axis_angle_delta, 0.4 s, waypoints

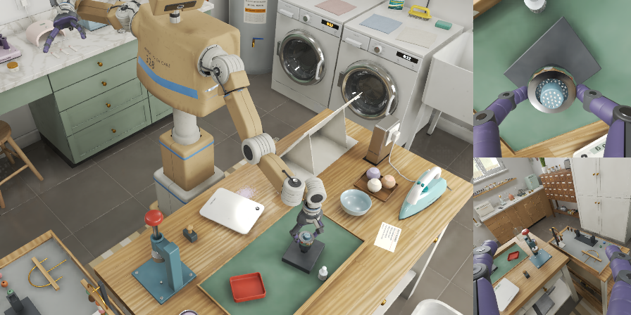R 359 -184 619, 56 79 -27, 71 -62 -33, 126, tips 0 -74 146, 0 74 147. L 71 732 107, 0 0 -100, 91 -42 0, 51, tips 0 34 145, 0 -34 146. Base. Camera 971 1247 1392, -53 -51 -67, -70 71 2

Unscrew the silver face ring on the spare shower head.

right position: 0.1 0.0 0.0; rotation: 0.38 0.92 -0.03 0.1
left position: 0.2 0.1 0.1; rotation: -0.01 0.01 1.00 52.7; gripper: 3.6; thumb: 0.0 -2.1 -0.6; index: 0.0 3.3 -1.1
base: 0.0 0.0 0.0
